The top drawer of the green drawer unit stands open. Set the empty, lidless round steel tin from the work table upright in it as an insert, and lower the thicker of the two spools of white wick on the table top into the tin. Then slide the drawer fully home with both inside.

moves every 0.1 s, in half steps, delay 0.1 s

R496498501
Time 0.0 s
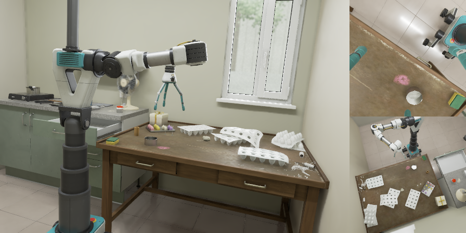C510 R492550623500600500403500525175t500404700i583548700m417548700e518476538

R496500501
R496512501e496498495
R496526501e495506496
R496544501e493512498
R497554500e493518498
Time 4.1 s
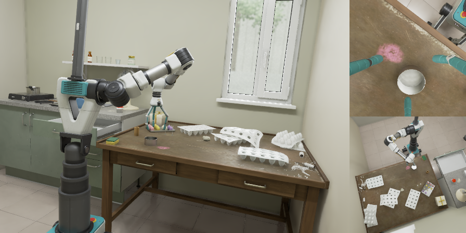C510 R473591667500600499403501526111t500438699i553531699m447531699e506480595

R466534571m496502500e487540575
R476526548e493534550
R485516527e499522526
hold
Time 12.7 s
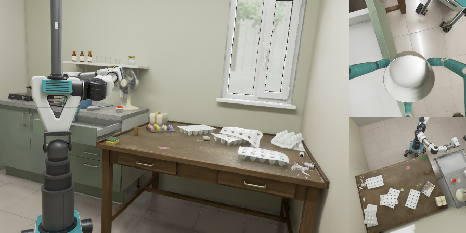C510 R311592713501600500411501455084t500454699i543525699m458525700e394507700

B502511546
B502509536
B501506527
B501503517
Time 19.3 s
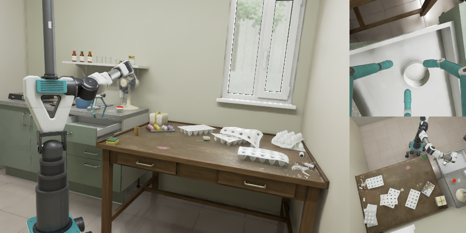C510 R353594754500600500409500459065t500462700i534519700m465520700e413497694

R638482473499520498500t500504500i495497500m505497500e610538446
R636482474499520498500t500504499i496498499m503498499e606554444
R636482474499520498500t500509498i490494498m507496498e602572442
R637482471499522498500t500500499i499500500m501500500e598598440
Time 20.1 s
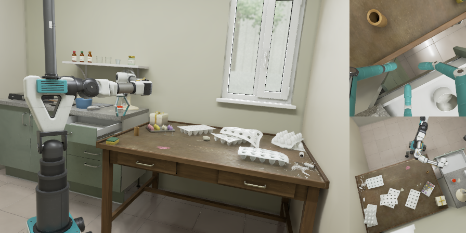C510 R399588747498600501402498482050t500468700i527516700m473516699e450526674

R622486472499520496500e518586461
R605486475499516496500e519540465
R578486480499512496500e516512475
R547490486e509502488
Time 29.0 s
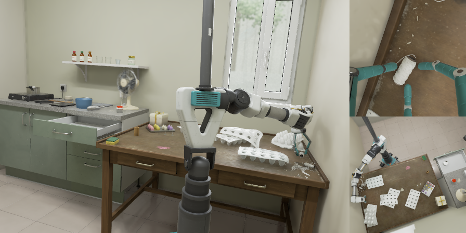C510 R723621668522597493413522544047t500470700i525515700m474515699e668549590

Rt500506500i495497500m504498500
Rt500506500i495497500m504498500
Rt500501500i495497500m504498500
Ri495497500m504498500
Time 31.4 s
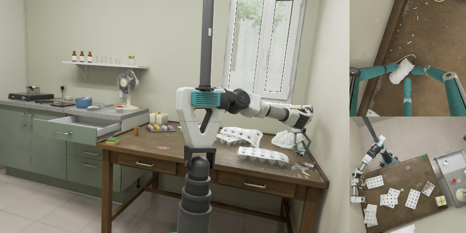C510 R723620668522597493413522544025t500471700i510508701m487507699e668549590

Rt500502499i496495498
Rt500508498i492493496m505497498
Rt500509498i491492495m507496498
Rm506497498
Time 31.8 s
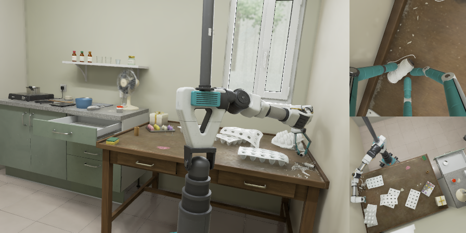C510 R723621668522597493413522544022t500471700i506508700m490506698e668549590

hold
hold
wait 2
R494496492
hold
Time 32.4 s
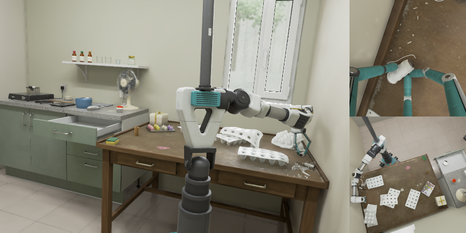C510 R723621668522597493413522544018t500471700i505508699m493504697e668549590

hold
R496496495
hold
hold
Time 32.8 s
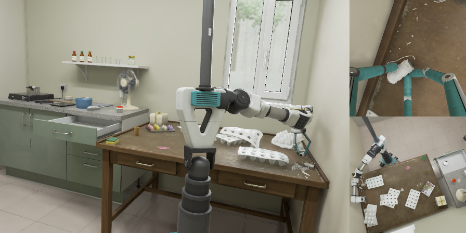C510 R722621667522597493413522544018t500471700i505508699m493504697e669549590

R495484496
R490470497
R486442501
R478416504
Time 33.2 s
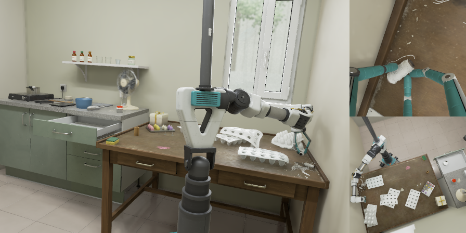C510 R722619667522597493413522544018t500471700i505508699m493504697e669549590

R464394510498500501500
R451384515500500503500
R430390523499498506500
R410406534502496509500
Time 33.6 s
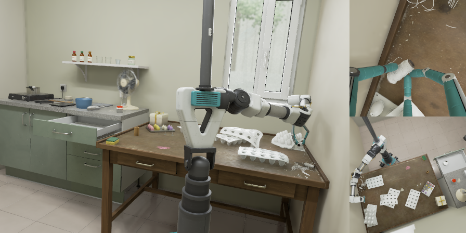C510 R716601670521598493413522544018t500471700i505508699m493504697e669545591

R392434540501494512500
R381458545504492515500
R377478546504492515500
R374486546505492516500
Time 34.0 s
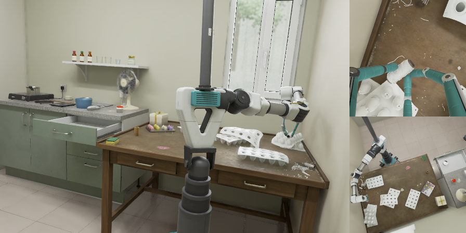C510 R701591676516599495411517542018t500471700i505508699m493504697e669540595

R372490547505492516500
R375492548505492516500
R383492544505494516500
R395494537504494515500
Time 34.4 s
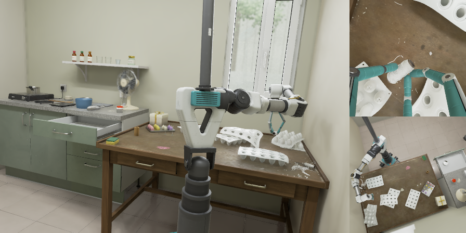C510 R677590686507600498407507537018t500471700i505508699m493504697e668534599

R421494528504496512500
R443496518503496510500
R469496509502498506500
hold
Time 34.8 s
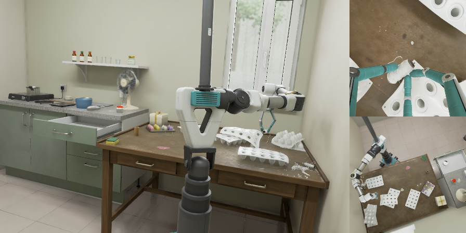C510 R663589692501600499406501535018t500471700i505508699m493504697e667527603

hold
hold
hold
hold
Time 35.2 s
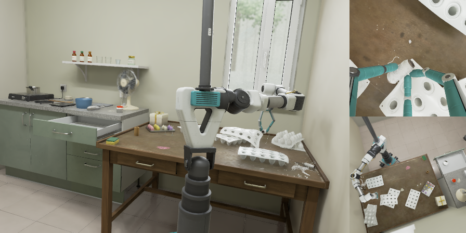C510 R663589692500600500406500535018t500471700i505508699m493504697e666527603

hold
hold
R500496497
hold
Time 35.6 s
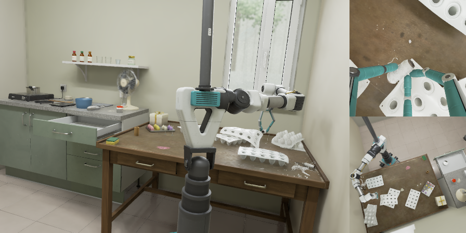C510 R663589692500600500406500535018t500471700i505508699m493504697e666527603

hold
hold
hold
B502502502
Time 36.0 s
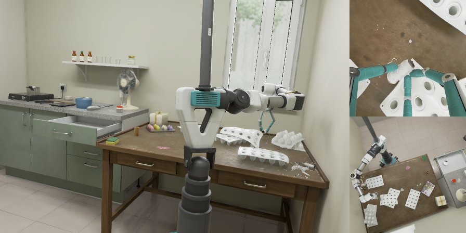C510 R663589692500600500406500535018t500471700i505508699m493504697e666527603

B506505505
B511510510
B515515515
B520520519
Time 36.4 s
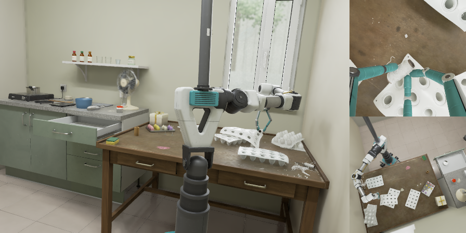C510 R656590698500600500406500533018t500471700i505508699m493504697e663527607

B525523523
B529527527
B533531531
B536534535
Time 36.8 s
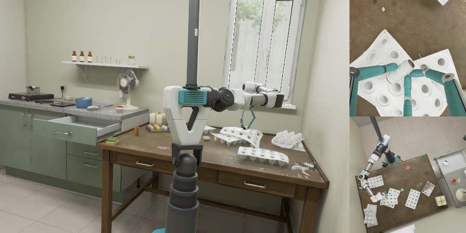C510 R634589711500600500404500527018t500471700i505508699m493504697e645526622

B539537538
B542541541
B546544544
B548546546
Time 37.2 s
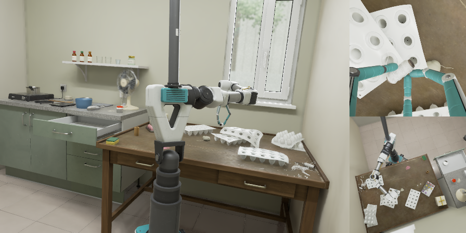C510 R594589732500600500401500516018t500471700i505508699m493504697e615526645

B549548548
B550549550
B551550551
B552551551
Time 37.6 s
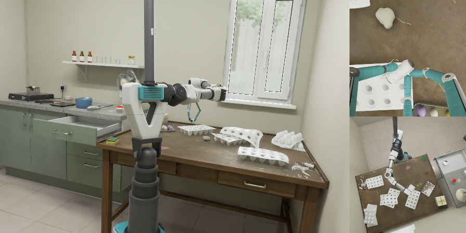C510 R531589755500600500400500499018t500471700i505508699m493504697e572526670

B552552551
B552551551
R500496493 B551550550
B551549549
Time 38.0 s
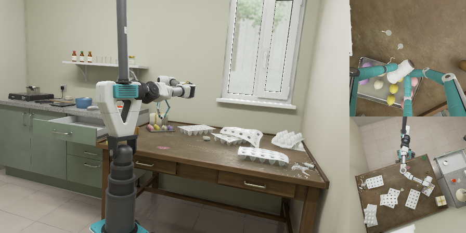C510 R469589766501600500401500484018t500471700i505508699m493504697e523526689

B549548548
B547546546
B544543544
R502496496501500502500 B542540541
